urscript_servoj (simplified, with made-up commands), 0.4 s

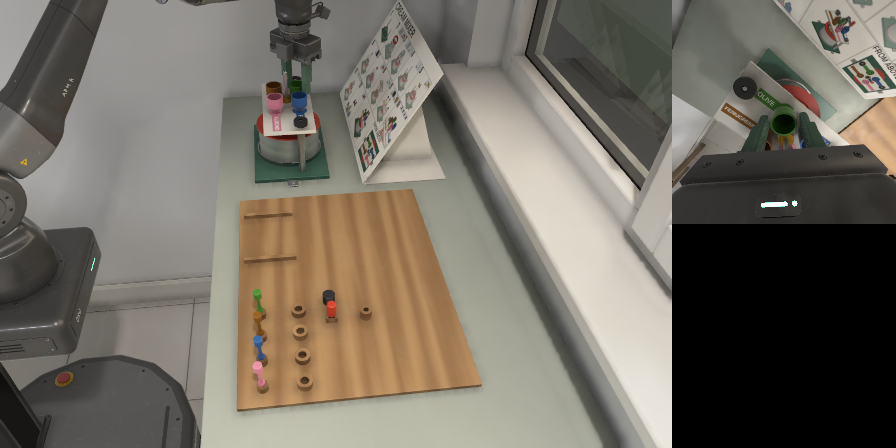R joints -43 56 43 0 80 -2, 602 414 162, 0 0 -100, 70 -71 0, 44. Torso joints 458. Base. Camera 541 -761 773, 10 74 -66, 99 -12 0
servoj([-0.7479, 0.9839, 0.7576, -0.0019, 1.3994, -0.0329])
rq_move(153)
set_torso([0.458])
set_base([0.000, 0.000, 0.0000])

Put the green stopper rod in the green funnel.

servoj([-0.7416, 0.9258, 0.7047, -0.0019, 1.5100, -0.0395])
set_base([0.000, 0.000, -0.0002])
